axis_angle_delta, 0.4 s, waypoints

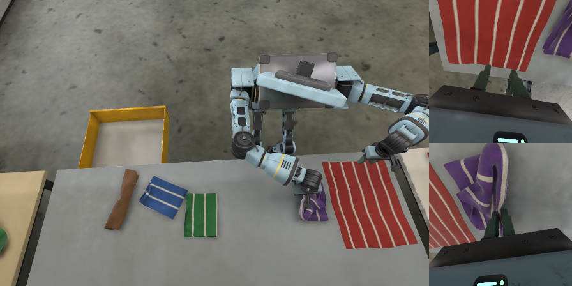R 572 35 869, -1 14 -99, 4 -99 -14, 10. L 446 313 952, -1 -5 -100, 0 -100 5, 42. Base. Camera 863 -330 2000, -45 -5 -89, -1 100 -5

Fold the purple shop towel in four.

right position: 0.0 0.2 1.6; rotation: -1.00 -0.07 -0.06 0.4; gripper: 0.5
left position: 0.0 0.0 0.0; rotation: 0.88 -0.48 0.03 0.5
base: 0.0 0.0 0.0
